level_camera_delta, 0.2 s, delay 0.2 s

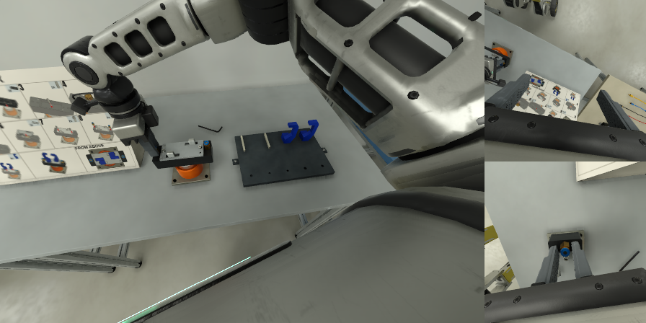R -237 329 281, 0 100 0, -29 0 96, 22. L -472 -37 36, 0 100 0, -92 0 -39, 110. Base. Head -23 54. Camera 457, 0 81 58, 100 0 0

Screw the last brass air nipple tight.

R500500500500476500500 E501499
